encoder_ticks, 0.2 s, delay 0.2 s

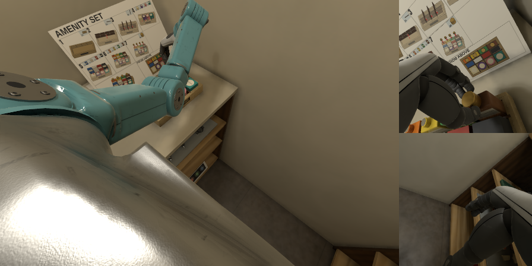R joints -46 -1 9 104 -22 -22 41, 138 -321 684, 0 0 -100, 88 -48 0, 96, tips 15 -12 123, 21 106 124, 4 106 125. L joints 50 13 19 63 -43 -101 72, 510 530 969, 1 0 -100, 28 -96 0, 24, tips 15 -28 123, 23 -67 125, 6 -67 125. Torso joints 379. Base. Head 40 58. Camera 98 44 1421, 40 34 -85, 65 -76 0
1527,2034,2152,3235,1800,1800,2520,96,15,-12,123,21,106,124,4,106,125,2620,2192,2269,2768,1559,898,2862,24,15,-28,123,23,-67,125,6,-67,125,379,0,0,2048,2505,2710

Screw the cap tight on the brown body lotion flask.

1527,2034,2152,3235,1801,1801,2520,96,15,-12,123,21,106,124,4,106,125,2769,2208,2298,2493,1485,855,3139,23,15,-28,123,23,-67,125,6,-66,125,379,0,0,2048,2504,2710
